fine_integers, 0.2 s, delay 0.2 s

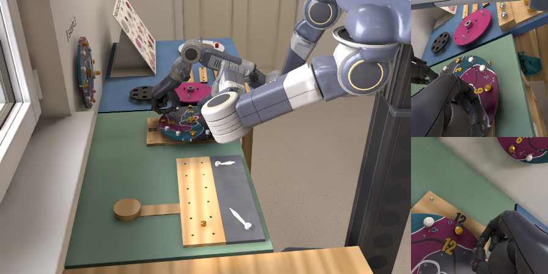R 559 -249 31, -10 -1 -100, 99 9 -10, 0, tips 17 40 105, 20 50 106, 6 44 66, -10 41 59, -21 41 54. L 385 -179 33, -5 7 -100, -55 83 9, 0, tips 16 -41 105, 19 -51 107, 7 -44 66, -10 -42 59, -22 -41 53. Base. Camera 358 1080 760, 4 -85 -52, -100 -5 -1
55865,-24863,3141,-20722,-22722,1095,0,1653,4004,10505,1955,5014,10635,632,4389,6627,-976,4134,5924,-2114,4081,5386,38500,-17938,3275,8949,-29794,-1314,0,1567,-4132,10545,1941,-5069,10690,657,-4427,6634,-1013,-4179,5900,-2177,-4098,5348,0,0,0

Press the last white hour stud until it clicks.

55871,-24889,4021,-20730,-22721,1081,0,2047,5776,9410,2300,3597,9564,632,4476,6381,-996,4259,5684,-2153,4187,5134,38558,-17931,4114,8949,-29798,-1308,53,2067,-5935,9368,2285,-3534,9595,659,-4466,6290,-1048,-4347,5571,-2176,-4142,5157,-6,-9,1
